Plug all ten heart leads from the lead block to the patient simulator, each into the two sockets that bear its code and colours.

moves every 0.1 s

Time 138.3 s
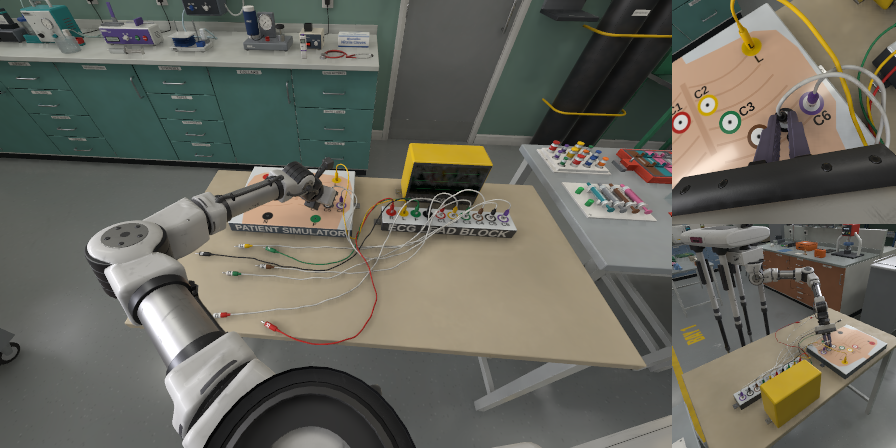C547 R492652408526582551589500455011e429581304

hold
R500500500500500500500
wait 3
R500500499500500500510
R500500499500500500506
hold
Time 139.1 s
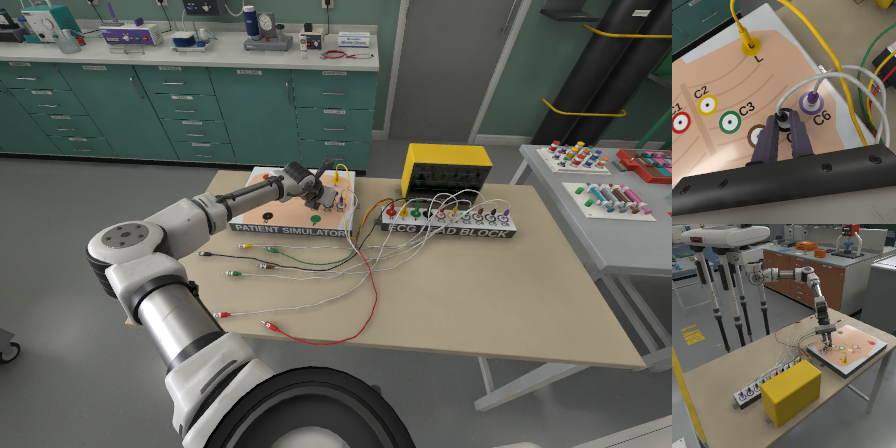C547 R492652408526582551589500455021e429581305

hold
R499497499
R496489494
R493478487499501501500
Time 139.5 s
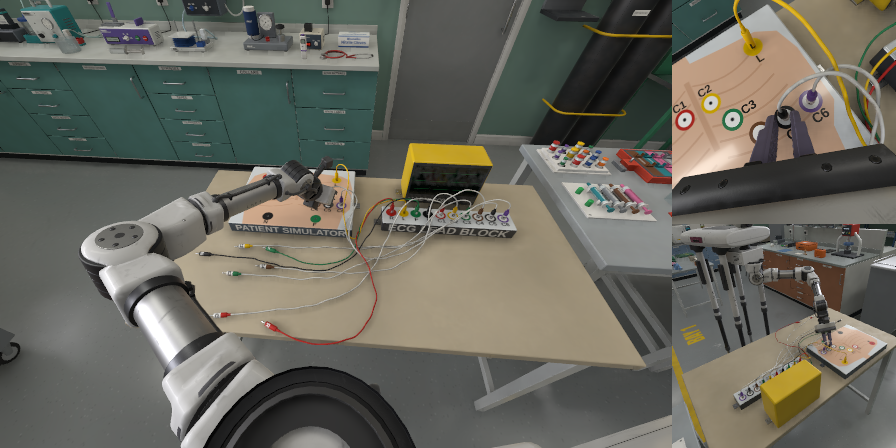C547 R492650407526582551589500455017e428580303

R489466479495504503500
R484460473491508506500e491466486
R479461468485513510500
R476468465480516514500
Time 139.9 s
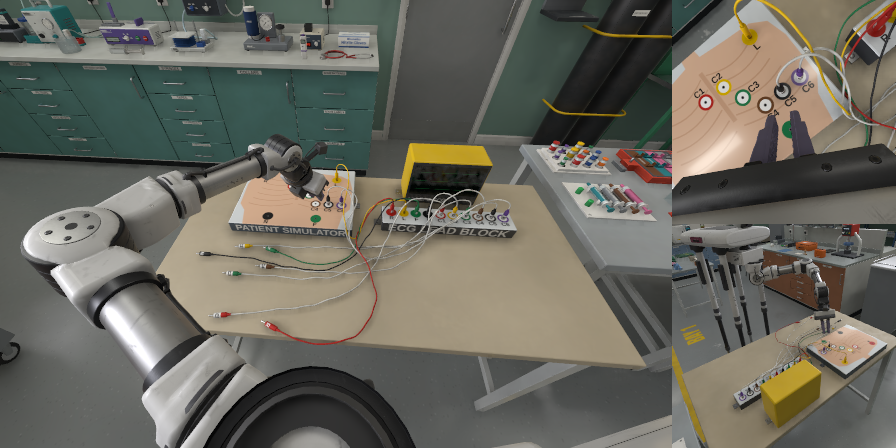C547 R484634395523591535583501445017e424569298

R473477464478519517500
R471487464478520519500e511473506
R469496465479520520500e513475508
R469503466480520522500
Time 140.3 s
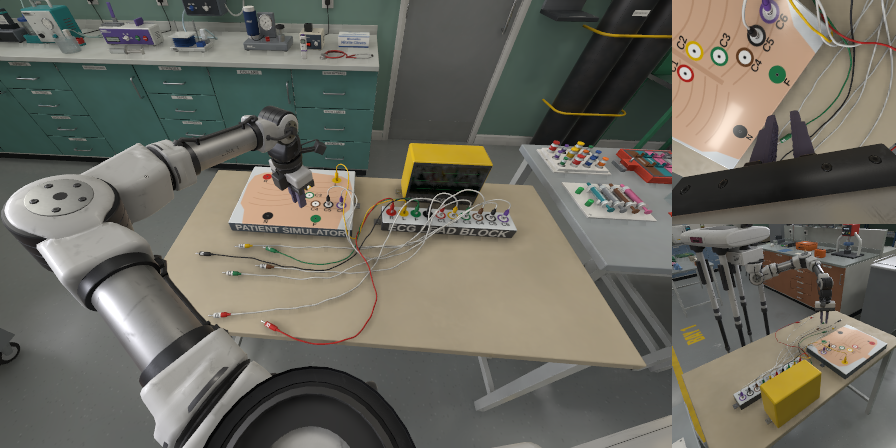C547 R473629381503600503566501425017e428558300

R469509468482520524500
R470513469483521526500
R471517470485521527500e516487512
R473519471487520527500e516488512
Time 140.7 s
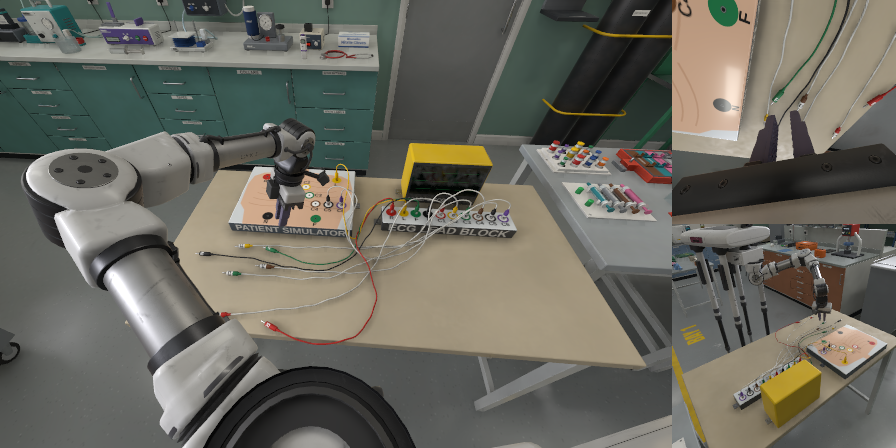C547 R461634368467593486542501409017e433552304

R473522472489520527500e515491511
R473525471491519527500e509502510
R473528471494519527500e502513508
R475528471496518526500e501516508
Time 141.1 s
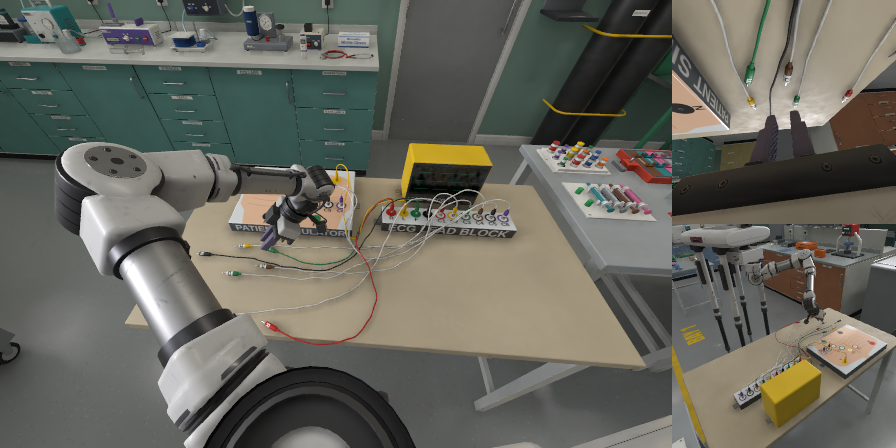C547 R450644357432573490516501401017e437552307

R478528474498516522500e503514508
R481524478499512516500e504511507
R486519484499508509500
R491513489499504504500
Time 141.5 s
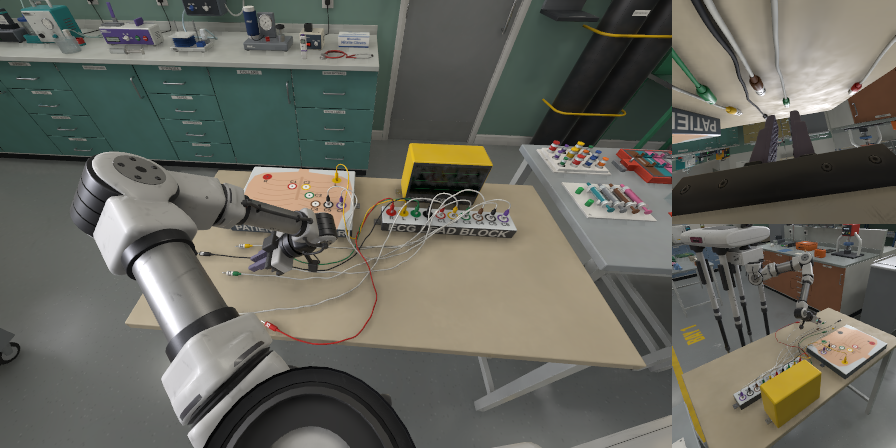C547 R443652349418557500499500400017e437557310

R496506495500502501500
hold
hold
hold
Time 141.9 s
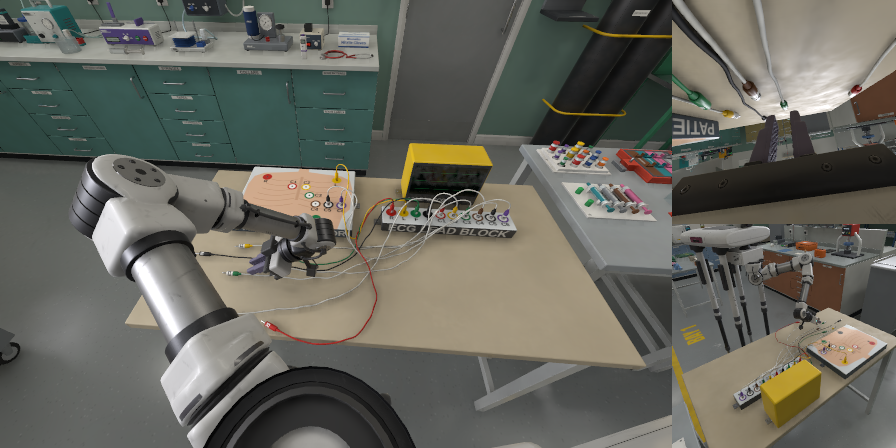C547 R442653348418557501498500400017e437557309

R490502501
R479503501500502500500
R468506501500503500500e480504481
R465510501500504500500e477510479
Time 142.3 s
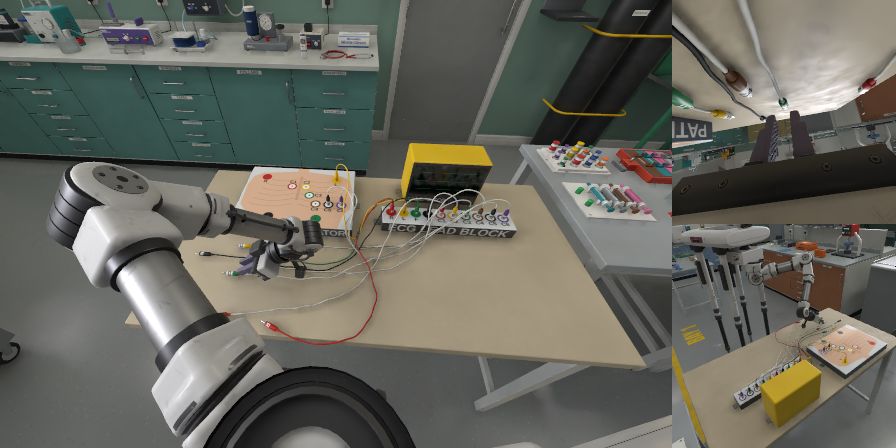C547 R433655348418557503496500400017e433557306

R472514501
R484516501
R494513501
R498509500500501500483
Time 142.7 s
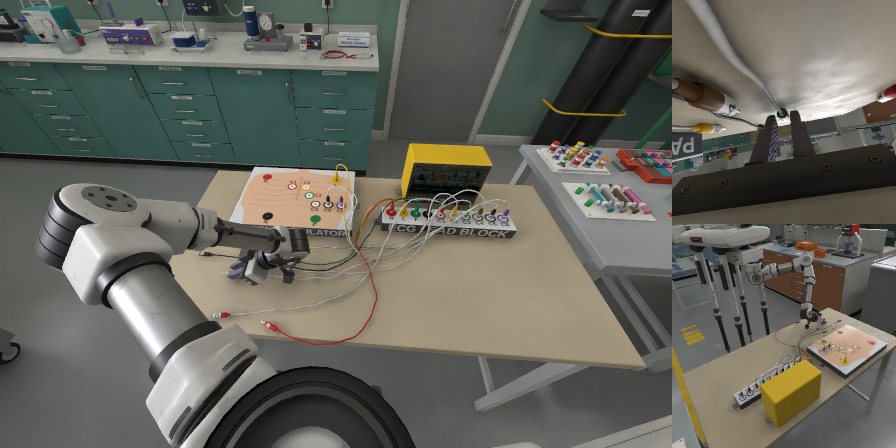C547 R427660348418557504494500400017e429563302

hold
R500502500
R500501500
hold
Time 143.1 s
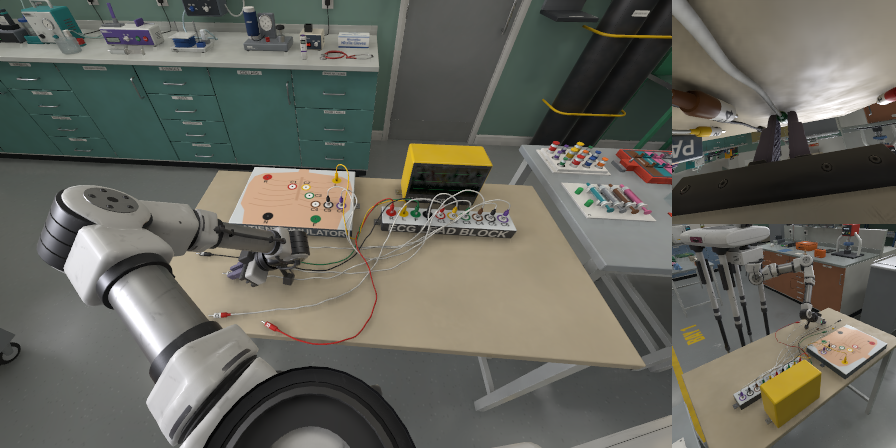C547 R427661348418557505494499400011e429563303

hold
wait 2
R501491503501500498500
R504480507501499496500e493492489
R509465514500494491500e489490483
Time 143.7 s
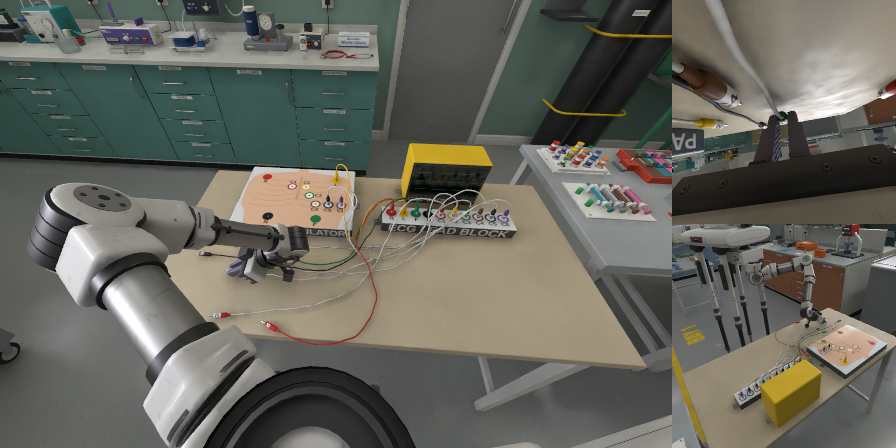C547 R428657349419559505494500400011e428561300

R515458522500489484500e493487486
R521457532501485478500
R526464539502483475500
R529473543503481473500
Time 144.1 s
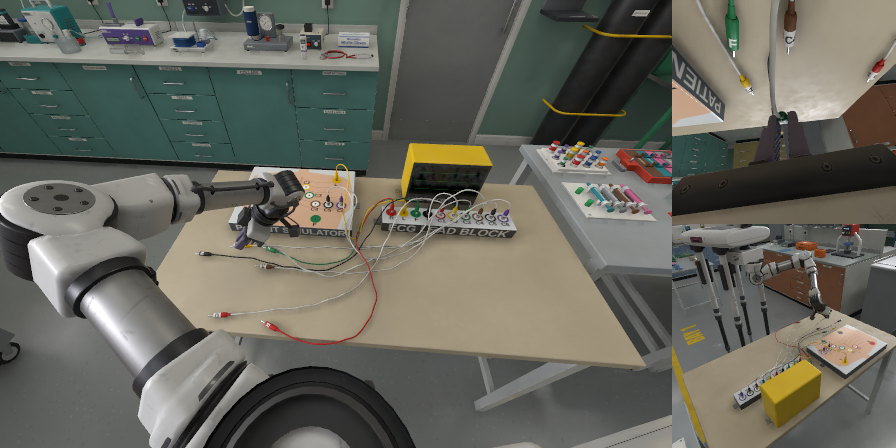C547 R436642361439579492514500401011e426557298

R530479544506481473500
R531483544508480473500
R530484544510479473500e505517510
R530484544512479473500e504516508
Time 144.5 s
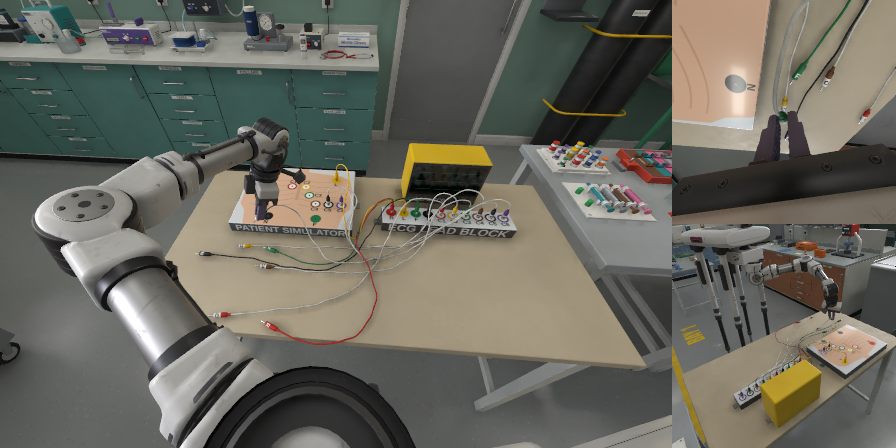C547 R448634379475596489541500409011e429564303

R530484544515479474500e502515506
R531484544516479476500e501514503
R531485544518478477500
R531485546519479479500
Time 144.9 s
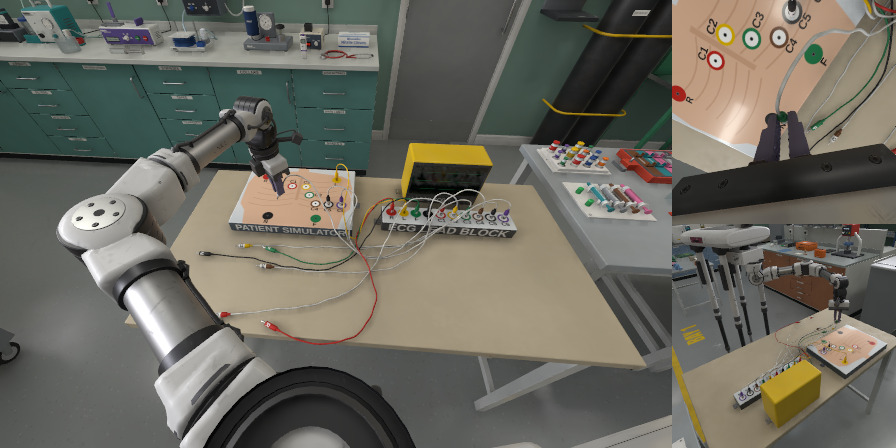C547 R460628396509599508566500425011e430570305

R531488547520479481500
R531503546520480483500e499523500
R529522541520481485500
R520539529517484489500
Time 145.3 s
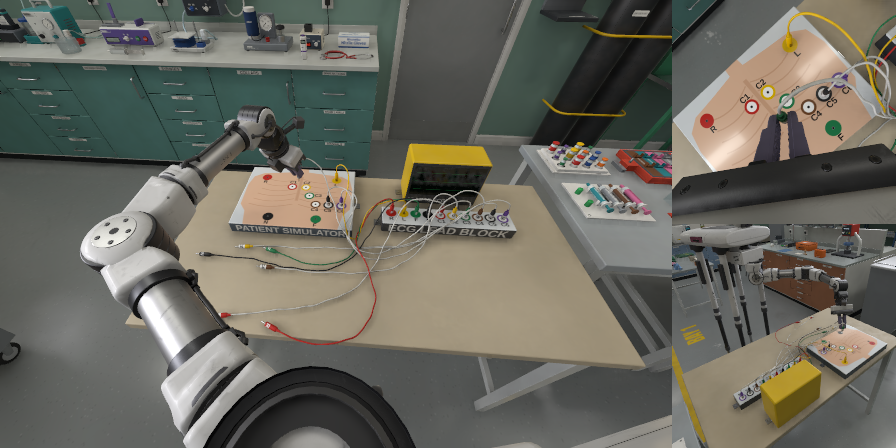C547 R472630415526588539584499446011e430580306

R511546516512488493500e497531495
R505539506506493497500e498521495
R503527502
R502513501
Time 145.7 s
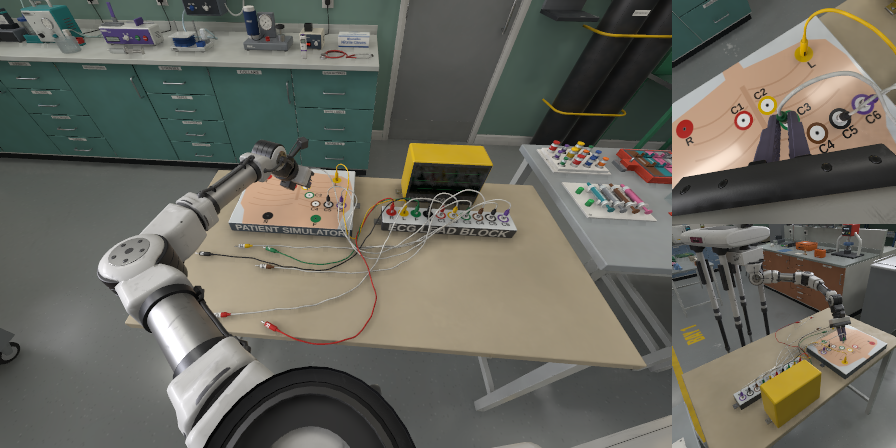C547 R476644419526582551590499456011e429589304

hold
hold
hold
R501503498
R502506498
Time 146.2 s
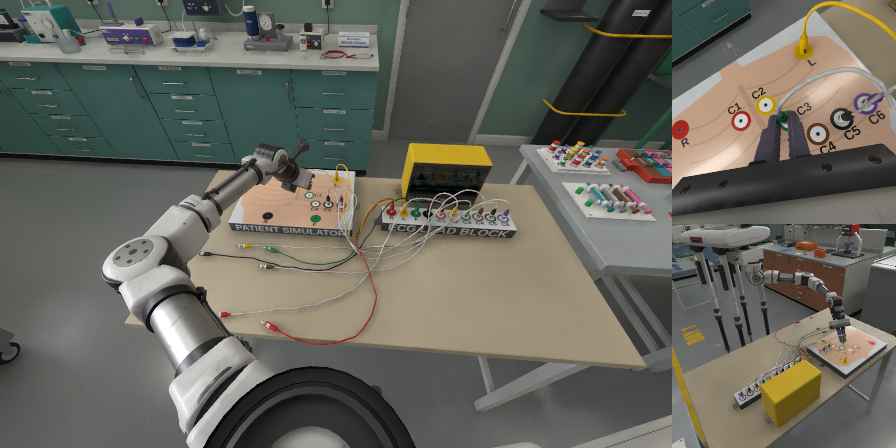C547 R476646419526582551590500456011e430590304

R502507498
R501506499
R500508500
R500512500
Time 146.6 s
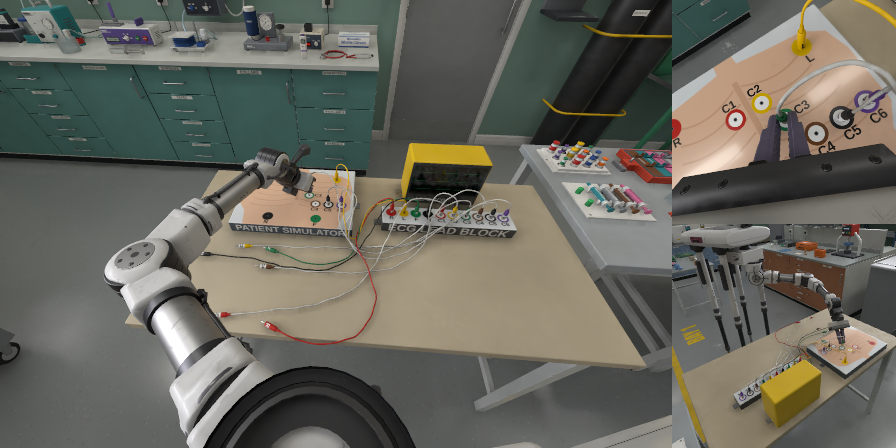C547 R476649419526582551590500456011e430591304

R500518501
R499523500
R499518499
hold
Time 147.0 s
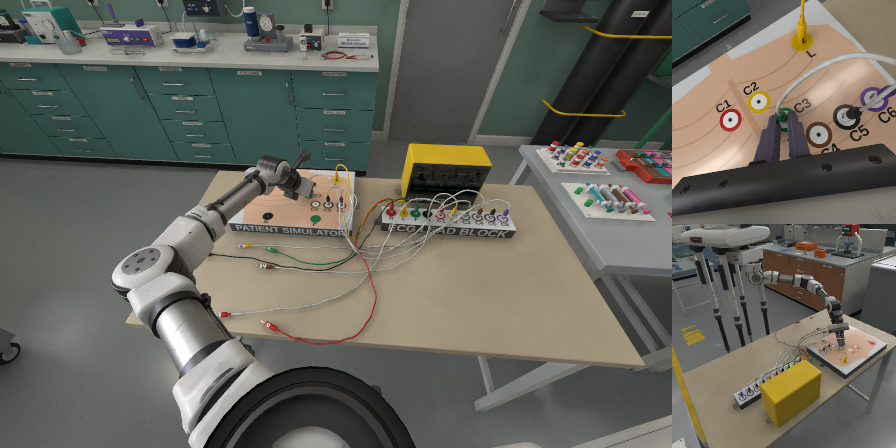C547 R477652420526581553589500455011e430595305

R499508499e500497500
R499501499e500492502
R499499499
hold
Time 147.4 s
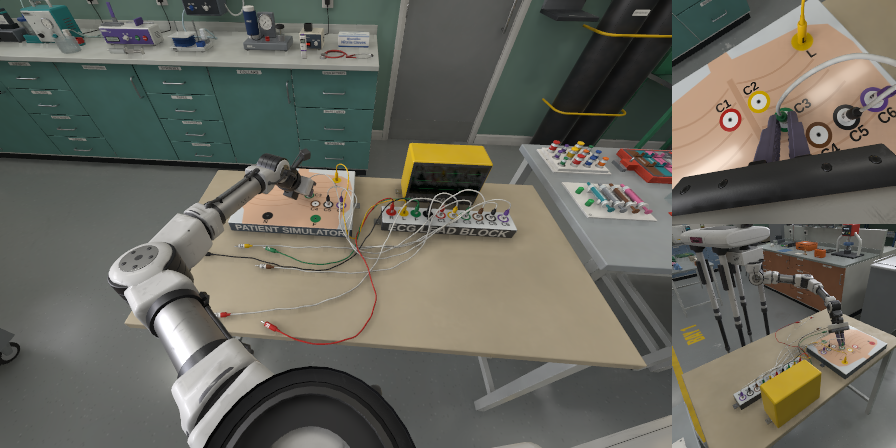C547 R477652419526581552589500455011e430593304

hold
R500499500500500500500
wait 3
R500499499500500500510
R500499499500500500506
hold
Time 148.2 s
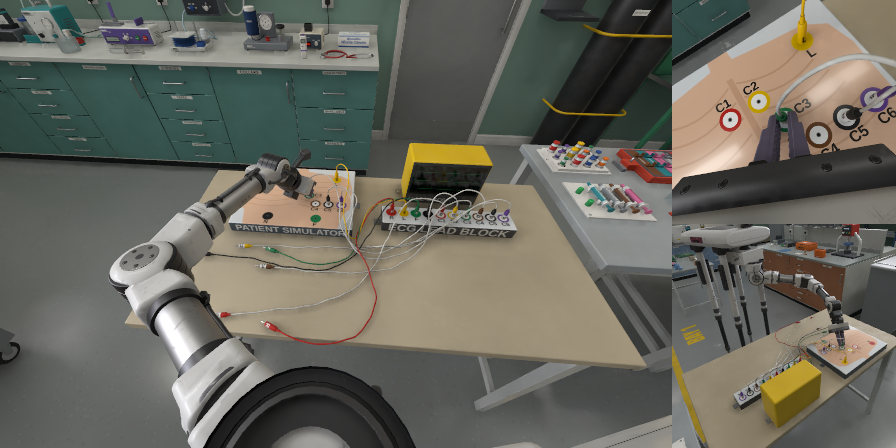C547 R477652419526582552590500455011e430593304

hold
R499498498
R496491494
R493480487499501501500
